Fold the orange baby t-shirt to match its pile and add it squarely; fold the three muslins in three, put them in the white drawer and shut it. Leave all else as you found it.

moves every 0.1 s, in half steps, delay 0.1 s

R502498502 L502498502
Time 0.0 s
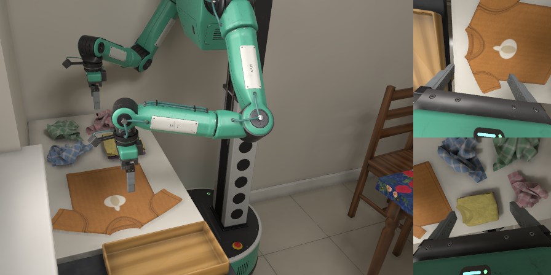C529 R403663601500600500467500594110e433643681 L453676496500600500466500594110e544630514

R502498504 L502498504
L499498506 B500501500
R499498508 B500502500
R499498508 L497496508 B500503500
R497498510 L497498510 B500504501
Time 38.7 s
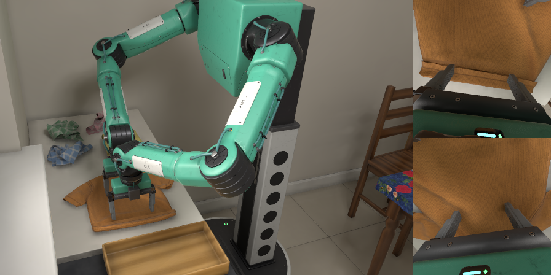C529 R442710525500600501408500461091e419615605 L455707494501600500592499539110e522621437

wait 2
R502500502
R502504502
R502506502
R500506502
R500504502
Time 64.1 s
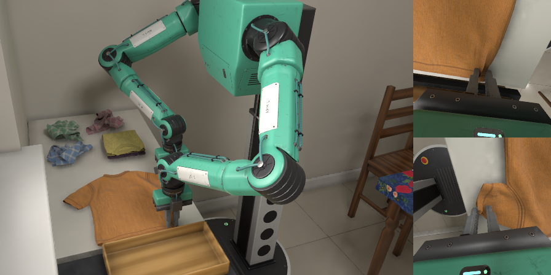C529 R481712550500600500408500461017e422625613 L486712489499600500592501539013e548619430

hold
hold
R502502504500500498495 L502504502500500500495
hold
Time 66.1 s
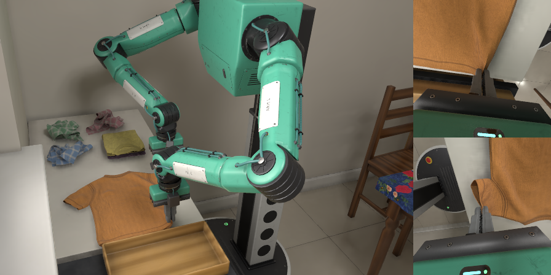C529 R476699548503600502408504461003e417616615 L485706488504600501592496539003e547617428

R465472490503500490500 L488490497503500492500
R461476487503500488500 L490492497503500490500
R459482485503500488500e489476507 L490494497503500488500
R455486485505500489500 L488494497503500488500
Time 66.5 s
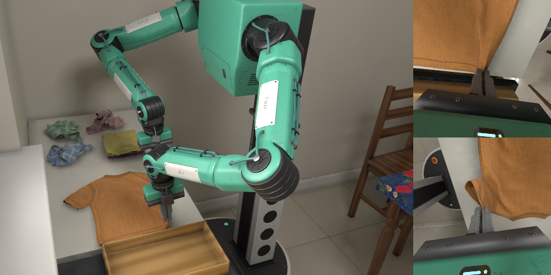C529 R468693545510599504409511461003e415611617 L483704487511599504591489539003e543616429

R453488485505502491500 L488496497503500488500
R455492485503502490500 L488496497503500488500
R457498485503500488500 L490498497503500490500
R457506485503500488500 L490500499503500490500
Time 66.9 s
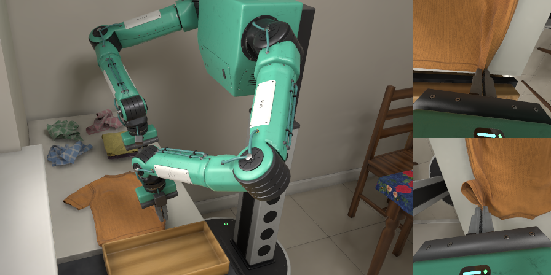C529 R458690541518598507410519462003e413608618 L480703485519598507590480539003e539617429

R459514485503500490500 L490504497503500488500
R459522485503500490500 L490506497503500488500
R461526485503500490500 L492506499505500491500
R463528488503500490500 L492506499503500490500
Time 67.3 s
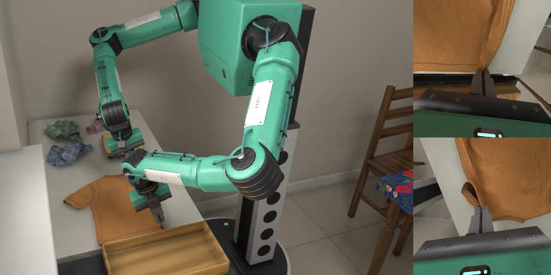C529 R449693538526596510412528462003e414610617 L478704485527596509588472538003e535618431

R467528488503500490500 L492508499503500488500
R471532489503500490500 L492510501503500490500
R473536491503500490500 L494510499503500490500
R475538491503500492500e515520472 L496512500503500492500
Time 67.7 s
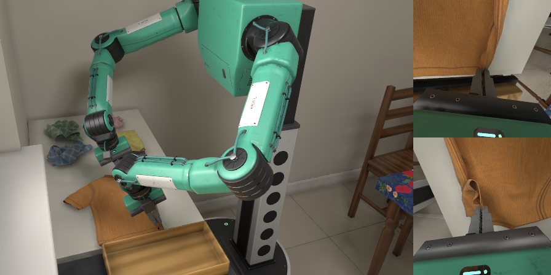C529 R442700535533593512414535463003e416614614 L476706484534593512586464537003e531620433

R479540493503500492500 L496512500503500492500
R482534496503500494500 L496512500503500494500
R490526499 L498508502501500494500
R496512500500500498500 L500504502
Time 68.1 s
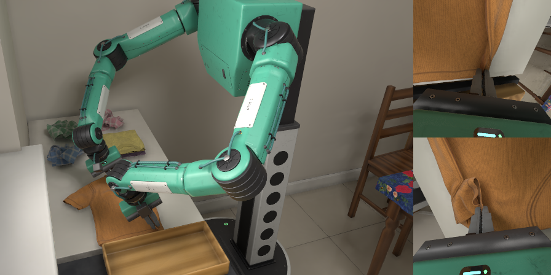C529 R437708533539591515416542464003e420619609 L474709483539591514584458536003e528621435

hold
R500498502
hold
hold
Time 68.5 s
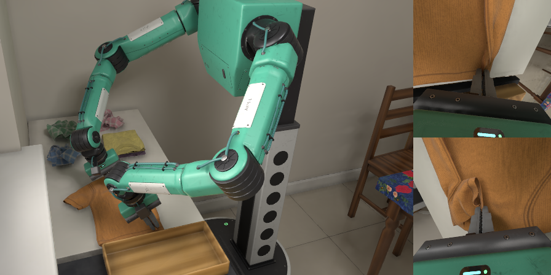C529 R436710533540591515417542464003e421620608 L474710483540590514583457536003e527622435

hold
hold
R502498502
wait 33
R492498499 L502498502
R482496496 L502496502
R478496495 L502496502500500502500
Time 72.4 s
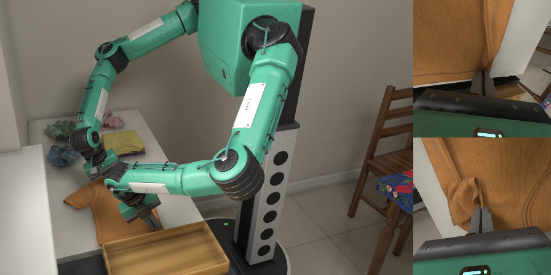C529 R435710532540591515417542464003e421620608 L474710483540590514583457536003e527622435

R480496496 L502496502
R488496499
hold
hold
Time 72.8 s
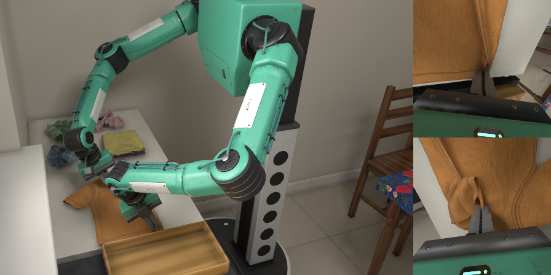C529 R431709531540591515417542464003e421620606 L474709483539591514583458536003e528622435

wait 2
R500496502498500500511 L500496502500500500510
R498494502 L498494502
L498494502
R500498500 L498496502
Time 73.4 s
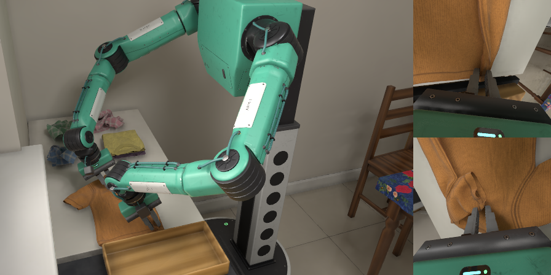C529 R431709531540591514417542464014e421619607 L474709483539591514583458536013e528622435

R492498497 L490498499
R485498494 L482498496
R479498493 L479498493
R479498493 L477498493
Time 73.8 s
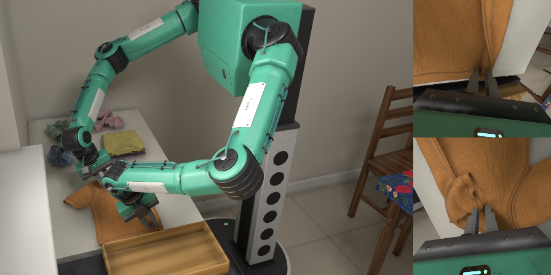C529 R429709531540591514417542464014e421619606 L472709483540591514583458536013e526622435

R479498493 L477496493
R479496493500500502504 L479496493500500500504
R481488494500500504500 L481488494500500502500e486490500
R485478494497500508507 L483480494497500506504
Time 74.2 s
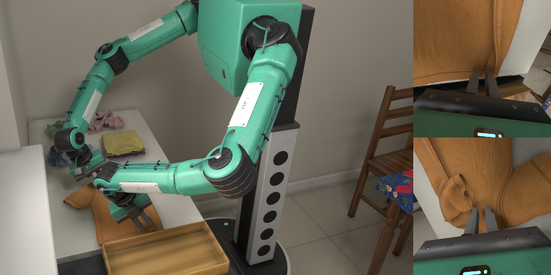C529 R424709529540591514417542464014e422619603 L467708481540591515583458536016e523622437

R485474494497500508500e490476499 L483474494497500508500
R486474496497500508510 L485474494497500508503
R484474496497500508500 L483474494497500508500
R486478496497500508500 L482474496497500508500
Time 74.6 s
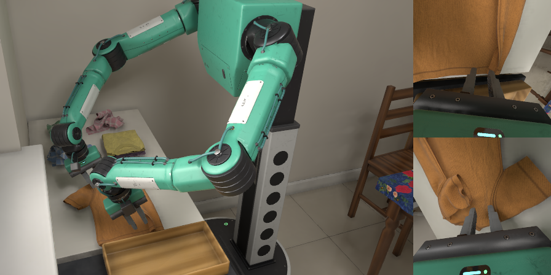C529 R421704527535593513415537463024e420615603 L463704479535593513585462537023e523619435

R490484497 L490482499
hold
R502498502
hold
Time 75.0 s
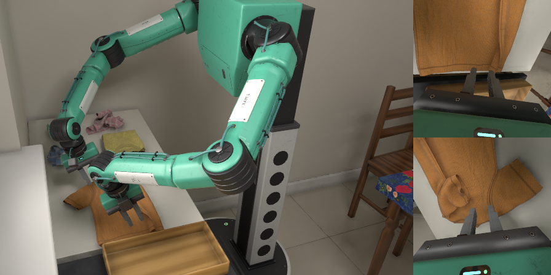C529 R419701526532594512413534463024e419613603 L461701478532594512586465537023e523617434

hold
hold
L500498502
R502498504
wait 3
R496490500497500506503 L490492497497500506500
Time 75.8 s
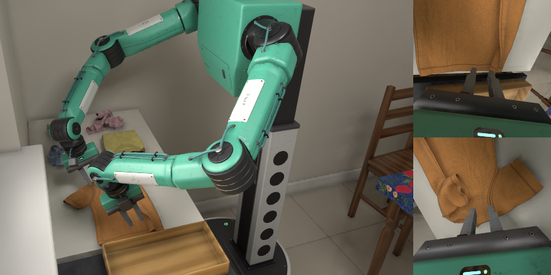C529 R419701526532594512413534463024e419613604 L461701478532594512586465537023e523617434

R489480495494500513505 L477484491494500513504
R479468490491500521500 L459474487491500521500
R473460487489500527504 L450468482489500527503
R470454484489500529500 L442464477486500531500
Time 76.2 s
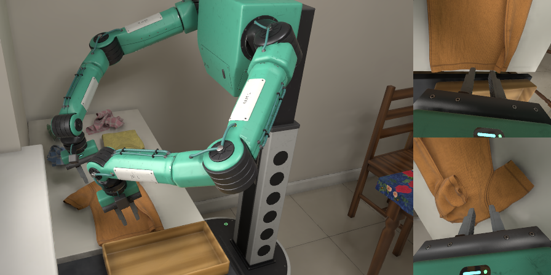C529 R416698525524597509411525462029e417610605 L456698476524597509589474538027e523616433

R470456484489500529500e485458504 L444466479488500531500
R475464487491500523500 L453472485491500525500
R483472492492500517500 L467480488494500517500
R492484497 L483488494495500509500
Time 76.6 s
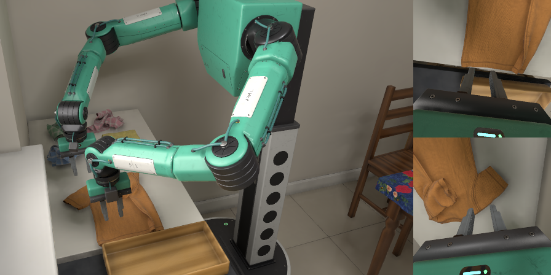C529 R410689521504600501408504461033e413601607 L445692472504600501592496539030e524613432

R498494502
hold
hold
R500510498 L496504500
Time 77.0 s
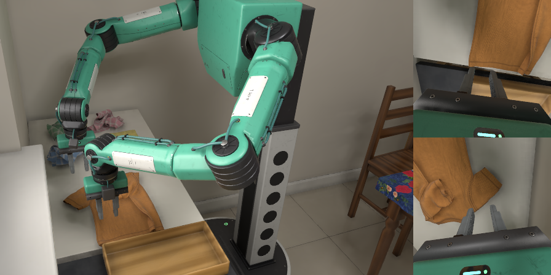C529 R409688521500600499408500461033e413600608 L442690471500600499592500539030e524612432

R497522492 L489512495500500500496
R494536485502500500500 L483526492
R490544479 L479534491502500500497
R490550481 L481540492e478514516
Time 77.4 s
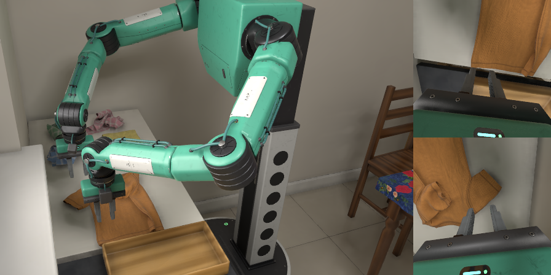C529 R408692519500600500408500461033e415603605 L440693470500600499592500539026e522613433

R488550482500500502500 L483544492
R487550486 L487546494
R489550489 L488548497
R491542493 L490540499
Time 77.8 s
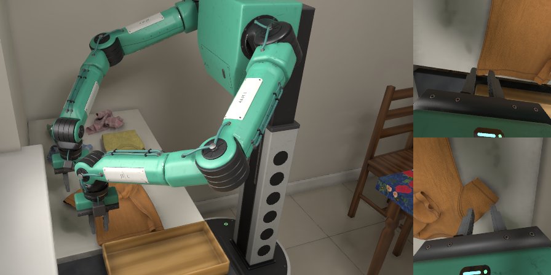C529 R405703514500600501408500461033e420610598 L436703467500600500592500539023e519617436

R490528497 L494530499
R496514500 L498516502
R500502502498500500497
R502498502498500500509
